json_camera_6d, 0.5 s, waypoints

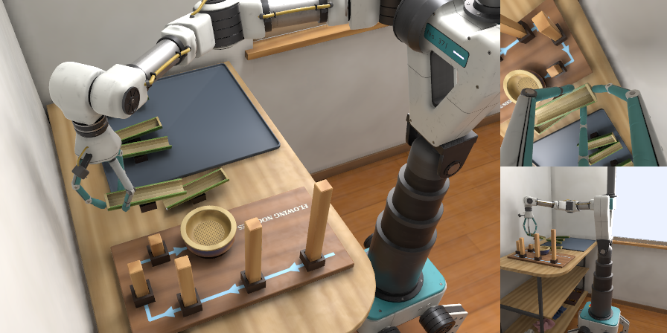R -282 71 1041, 1 70 72, -79 -43 43, 44, tips 0 -29 199, 22 13 199, -27 15 199. Base. Camera 1726, 0 -70 -71
{"arm": {"position": [-0.282, 0.071, 1.041], "rotation": [-0.612, 0.572, -0.547, -0.791, -0.430, 0.435], "gripper": 0.044, "thumb": [0.000, -0.029, 0.199], "index": [0.022, 0.013, 0.199], "middle": [-0.027, 0.015, 0.199]}, "base": [0.000, 0.000, 0.000]}

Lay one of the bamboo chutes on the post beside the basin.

{"arm": {"position": [-0.258, 0.132, 0.998], "rotation": [-0.610, 0.572, -0.549, -0.793, -0.430, 0.432], "gripper": 0.028, "thumb": [0.000, -0.022, 0.198], "index": [0.020, 0.012, 0.199], "middle": [-0.020, 0.008, 0.197]}, "base": [0.000, 0.000, 0.000]}
